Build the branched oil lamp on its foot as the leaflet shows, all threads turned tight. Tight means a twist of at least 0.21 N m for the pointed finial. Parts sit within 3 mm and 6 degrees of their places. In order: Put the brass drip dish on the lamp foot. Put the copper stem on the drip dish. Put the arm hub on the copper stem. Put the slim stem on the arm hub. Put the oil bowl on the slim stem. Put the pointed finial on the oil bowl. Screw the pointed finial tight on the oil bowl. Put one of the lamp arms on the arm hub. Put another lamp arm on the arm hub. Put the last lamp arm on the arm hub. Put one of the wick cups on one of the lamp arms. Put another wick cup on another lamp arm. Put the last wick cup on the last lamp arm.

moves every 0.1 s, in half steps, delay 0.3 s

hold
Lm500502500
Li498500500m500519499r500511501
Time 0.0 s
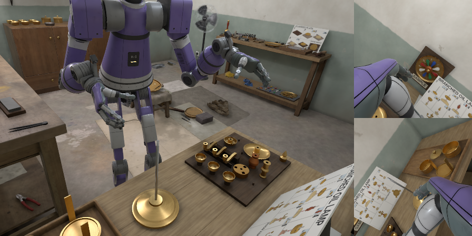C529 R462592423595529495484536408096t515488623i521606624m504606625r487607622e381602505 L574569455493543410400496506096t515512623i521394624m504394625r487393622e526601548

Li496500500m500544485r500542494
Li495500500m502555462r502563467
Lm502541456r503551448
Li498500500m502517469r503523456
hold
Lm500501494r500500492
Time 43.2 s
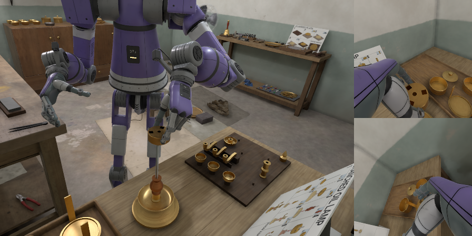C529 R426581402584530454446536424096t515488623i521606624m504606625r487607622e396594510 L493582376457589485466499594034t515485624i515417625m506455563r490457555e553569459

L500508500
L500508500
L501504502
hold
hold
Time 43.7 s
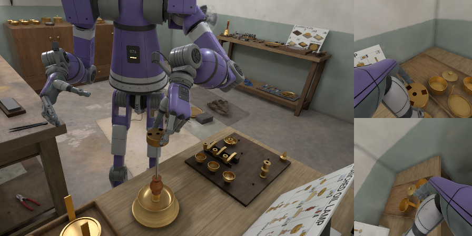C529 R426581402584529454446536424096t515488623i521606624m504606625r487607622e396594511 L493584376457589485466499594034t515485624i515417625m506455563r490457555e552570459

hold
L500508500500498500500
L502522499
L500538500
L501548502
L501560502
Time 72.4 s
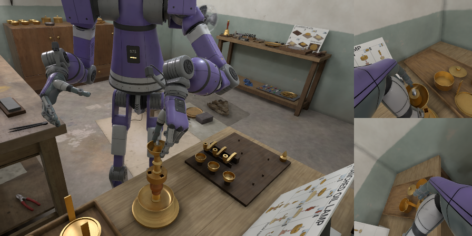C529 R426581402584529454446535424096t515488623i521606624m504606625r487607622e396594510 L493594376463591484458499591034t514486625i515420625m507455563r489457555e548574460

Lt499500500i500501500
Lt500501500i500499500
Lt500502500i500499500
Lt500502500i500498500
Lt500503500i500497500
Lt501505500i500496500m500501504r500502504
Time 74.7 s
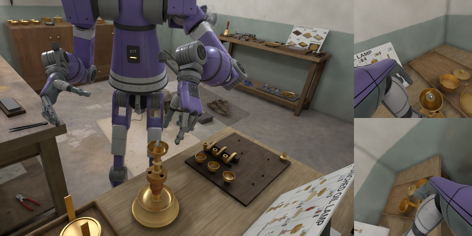C529 R426581402584529454446535424096t515488623i521606624m504606625r487607622e396594511 L501584380462591484458499591045t515494625i515413625m507457574r490460566e556569463

Li500499500m499500501
Lt500504500i502494501m499499512
Lt500511500i505488501m498485535
Lt500515499i506488500m499463547
Lt500514498i506489498m501443536
Li504493498m502457516
Lm502472502
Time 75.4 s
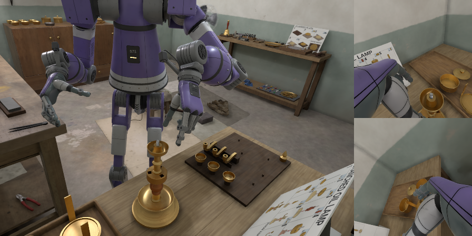C529 R426581402584529454446535424096t515488623i521606624m504606625r487607622e396594511 L502584380463591484458499591060t515502625i518402626m505451599r490460566e556569463

hold
Lm500494499
Lm500498500
hold
hold
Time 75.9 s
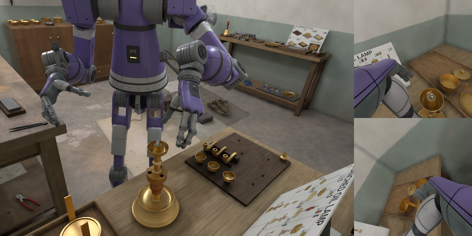C529 R426581402584529454446535424096t515488623i521606624m504606625r487607622e396594511 L502584380463591484458499591096t515512623i523394624m507396625r490460566e556569463

hold
L512504507502496499500t500490502i500510502m500505500
L526510514502492499500t500484502i500515502m500511500
L546516525503486498500t500485501i500514501m500512500
L561522536506482498500t500489500i500510500m500512500
L575528543508478497500t500491500i500509500m500512500
L582530546508476494500t500488500i500510500m500512500e544474557
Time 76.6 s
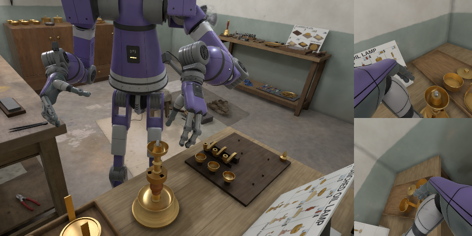C529 R426581402584529454446536424096t515488623i521606624m504606625r487607622e396594511 L506585382464592483454498589082t515501625i523406626m507402625r490460566e557569465

L585532547508474494500t500488500i500510500m500512500e543468560
L583532548508474494500t500491500i500510500m500511500e538466559
L582530546508476494500t500498499i500501499m500503499
L582532546508476494500t500501500i500502500m500502500
L585532547508474494500t500501500i500503500m500501500
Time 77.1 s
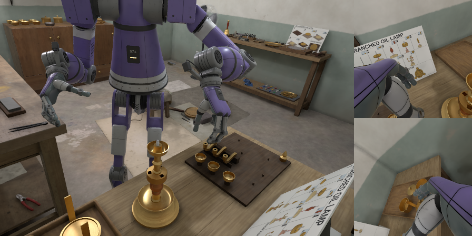C529 R426581402584529454446535424096t515488623i521606624m504606625r487607622e396594511 L527593394471594482436495576048t515484625i523421626m507420626r490460566e568563480

L582530546508474494500t500495500i500506500m500504500r500500499
L584530545508474494500t500498500i500502500m500502500r500501500
L585532547508474494500t500496500i500501500m500502500r500501500
L582532546508474494500t500501500i500498500m499500500r500500501
L585532547508474494500t500501500m499500500
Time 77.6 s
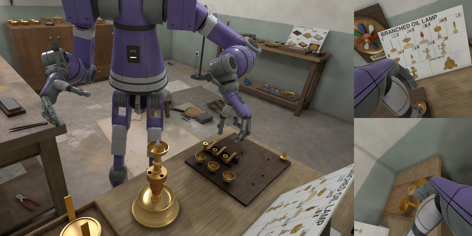C529 R426581402584529454446535424096t515488623i521606624m504606625r487607622e396593511 L550602407479596483419493559039t515481625i523428626m506426625r490460565e575554495

L582530546508476494500t500501500m500499500e497496538
L582530546508476494500m501500500e495498532
L584532545508474494500e494502526
L584532545508474494500e493504522
L582532546508474494500e495502521
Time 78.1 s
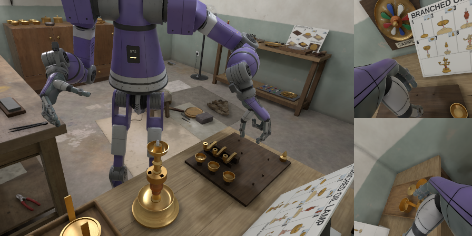C529 R426581402584529455446536424096t515488623i521606624m504606625r487607622e396594511 L574610420487598487407493537040t515481625i523426626m506426625r490460566e576551508

L581530544507476496500e495504513
L584530545508476494500e496504508
L585532547508474494500e498502501
L582530543507474493500
L580532543508474494500
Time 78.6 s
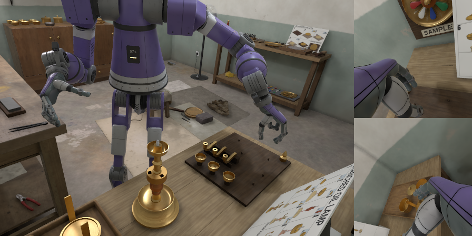C529 R426581402584529454446536424096t515488623i521606624m504606625r487607622e396594511 L597619433494599491401495513040t515481625i523426626m507426625r490460566e574552514

L566536537507476496500
L550542527507480496500
L528538513505486497500
L511528505503490498500
L501516502
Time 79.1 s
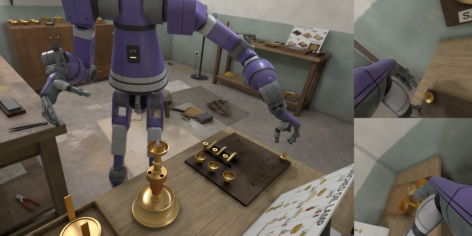C529 R426581402584530454446535424096t515488623i521606624m504606625r487607622e396593511 L618629444499600498401499489040t515481625i523426626m507426625r490460566e573554512

hold
hold
hold
L502512492
L503526486
L505536482
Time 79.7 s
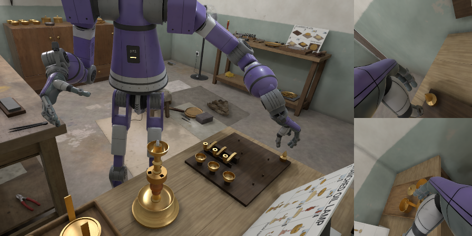C529 R426581402584529454446535424096t515488623i521606624m504606625r487607622e396593511 L620634446500600500401500484040t515481625i523426626m507426625r490460566e572558508

L505540479
L502536484500500500500e493518471
L500530493
L501524497
L499520498
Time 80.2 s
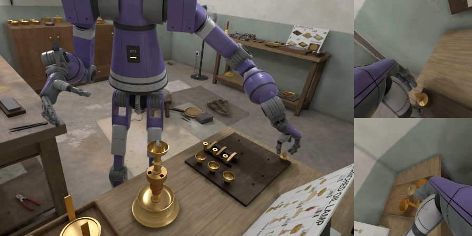C529 R426581402584530454446535424096t515488623i521606624m504606625r487607622e396593511 L621641442500600500401500483040t515481625i523426626m507426625r490460566e570562502

L500512500
hold
hold
Lt500497500i500504500m500503500
Lt500494500i500506500m500505500
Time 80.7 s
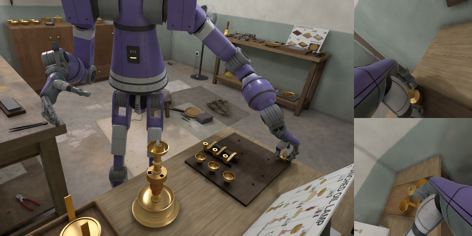C529 R426581402584529454446535424096t515488623i521606624m504606625r487607622e396594510 L621647441500600500401500484040t515481625i523426626m507426625r490460566e568565499

Li500506500
Lt500495500i500506500m500505500
Lt500495500i500506500m500505500
Lt500500499i500506500m500505500
Lt500501500i500506500m500505500
Li500501500m500505500
